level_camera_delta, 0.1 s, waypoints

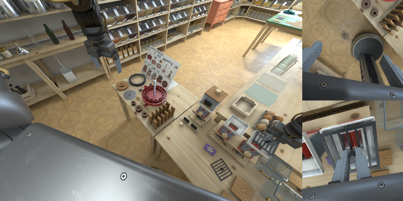R 604 583 179, 0 100 0, 62 0 -78, 13. L -204 324 442, 0 100 0, 95 0 -33, 110. Base. Camera 832, 0 80 60, 100 0 0

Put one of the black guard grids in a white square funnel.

R500506500500500500496 L500499500 B500500499
